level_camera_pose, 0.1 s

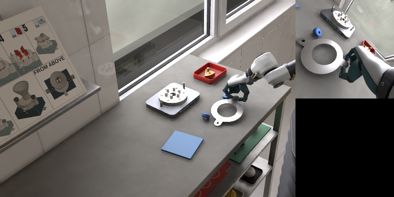R 297 946 1296, 0 100 0, -82 0 58, 13, tips 18 27 107, 17 65 108, 6 45 63, -10 43 56, -22 42 51. Base. Camera 972, -4 57 82, 100 8 0
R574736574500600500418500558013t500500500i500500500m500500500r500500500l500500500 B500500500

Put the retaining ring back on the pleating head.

R572736580500600500412500548000t500513494i503486493r500499500l501499500
